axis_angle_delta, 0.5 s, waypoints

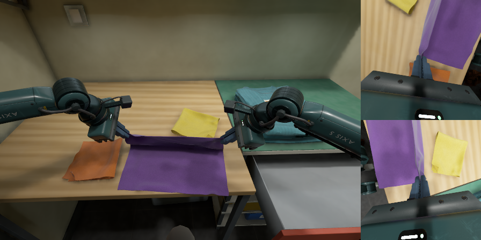R 491 -136 903, 32 41 -85, 94 1 35, 2. L 510 175 909, 36 -27 -89, -93 -1 -37, 2. Base. Head 0 40. Camera 114 0 1297, 77 0 -64, 0 -100 0

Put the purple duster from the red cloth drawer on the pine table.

right position: -7.3 0.5 -5.3; rotation: 0.00 -1.00 0.00 6.7; gripper: 0.0
left position: -7.7 0.8 -5.6; rotation: 0.07 -1.00 0.00 6.1; gripper: 0.0
base: 0.0 0.0 0.0
head: -0.1 -0.1
